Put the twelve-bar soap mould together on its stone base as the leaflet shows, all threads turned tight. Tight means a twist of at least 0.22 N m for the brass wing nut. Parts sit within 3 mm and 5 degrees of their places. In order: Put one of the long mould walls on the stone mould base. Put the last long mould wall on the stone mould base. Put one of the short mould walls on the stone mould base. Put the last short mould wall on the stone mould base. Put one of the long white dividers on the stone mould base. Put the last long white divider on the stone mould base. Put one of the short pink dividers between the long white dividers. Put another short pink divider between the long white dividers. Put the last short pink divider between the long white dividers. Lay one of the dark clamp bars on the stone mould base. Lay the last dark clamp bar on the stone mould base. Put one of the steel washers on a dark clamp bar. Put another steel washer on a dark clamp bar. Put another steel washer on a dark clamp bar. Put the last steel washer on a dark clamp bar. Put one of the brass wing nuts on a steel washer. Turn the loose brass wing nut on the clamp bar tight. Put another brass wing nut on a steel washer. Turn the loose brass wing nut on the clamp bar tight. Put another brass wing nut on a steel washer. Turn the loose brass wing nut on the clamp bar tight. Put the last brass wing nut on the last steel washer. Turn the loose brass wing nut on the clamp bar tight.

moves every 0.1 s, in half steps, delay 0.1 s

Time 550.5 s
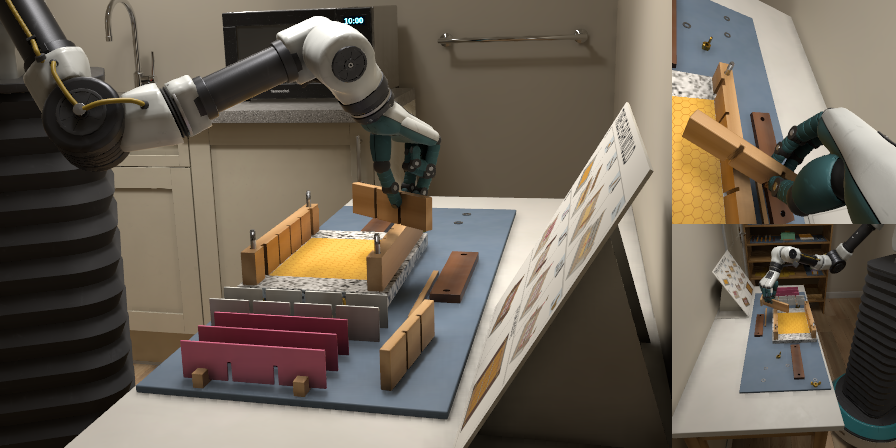C515 R518566540501600501575498566006t515537624i524558625m506558625r489542556l478542551e423536520

R485496588503462501500
R485496588502462499500
R484496586500462500500
R484496586500462500500
R484496586501462502500
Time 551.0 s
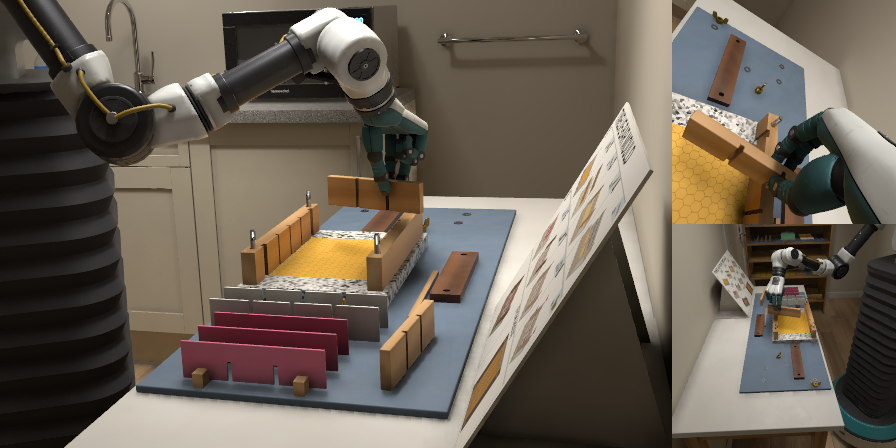C515 R515566560500600502552498585006t515537624i524558625m506558625r489542556l478542551e427537532

R485496583502464499500
R489506565502472499500
R491516544500480500500
R493514522
hold
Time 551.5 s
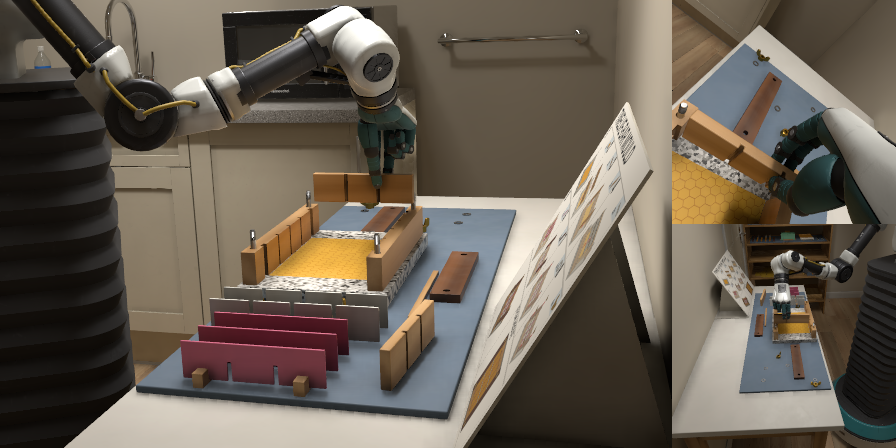C515 R512568577500600503528498596006t515537624i524558625m506558625r489542556l478542551e431536546

R496498501500500500500
R498496501
hold
R496498501
R493498503
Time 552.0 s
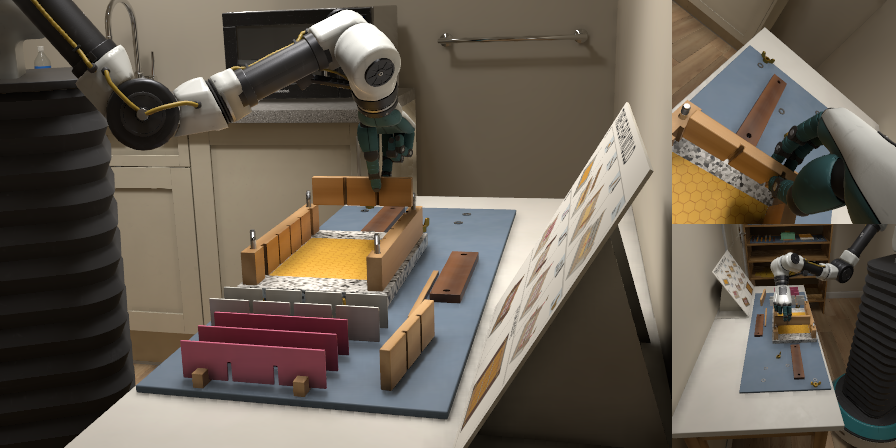C515 R512569578499600503526498596006t515537624i524558625m506558625r489542556l478542551e431536547

R490500502502500499500
R488500502
R490500502
R493498505
R495500504
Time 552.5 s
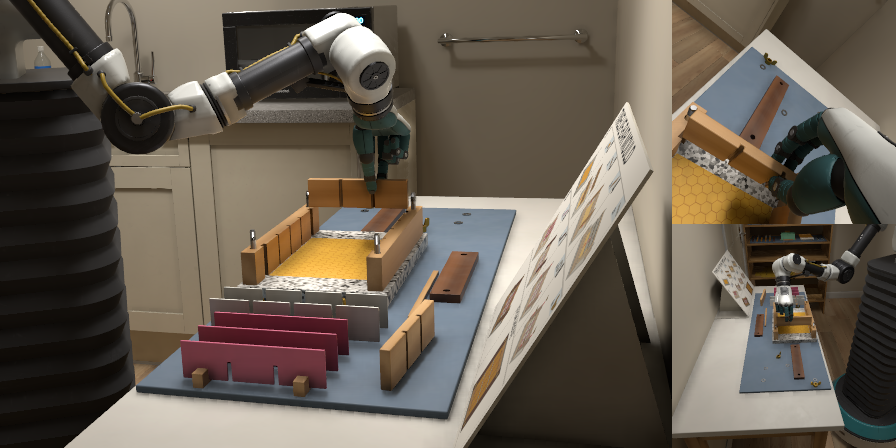C515 R510570579500600504526497596006t515537624i524558625m506558625r489542556l478542551e429537547

R497502503
R498504501
R498504501
R498506501
R496510501
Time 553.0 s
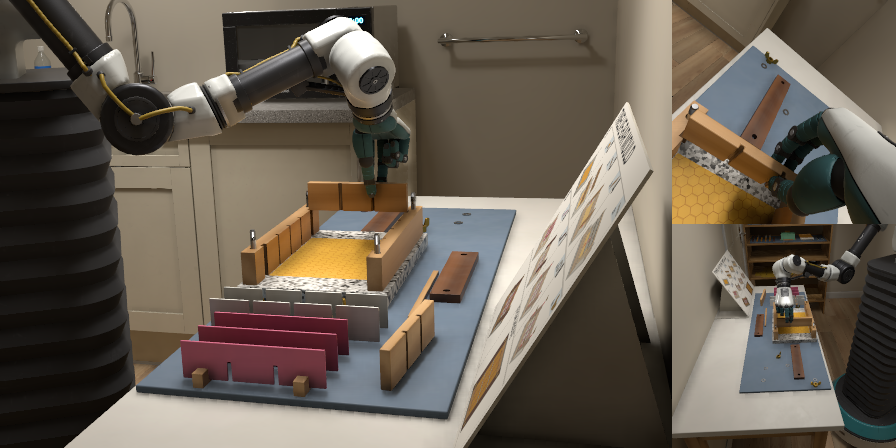C515 R510572579500600504526497596006t515537624i524558625m506558625r489542556l478542551e429537547

R496510501
hold
hold
hold
R499518503
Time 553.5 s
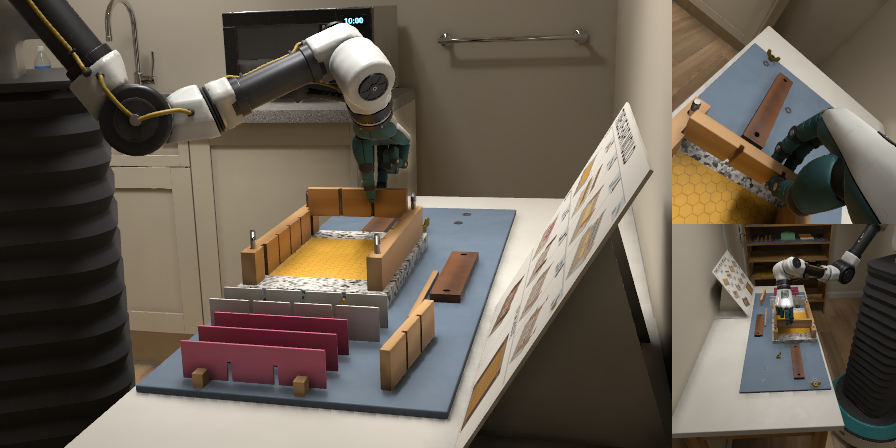C515 R510573579500600504526497596006t515537624i524558625m506558625r489542556l478542551e429538547

R499538503
R497544503
R497534503t501517493i498490496m500491496
R497518503t500506498i499497499m500497499
R499506503t500499500i500501500m500501500
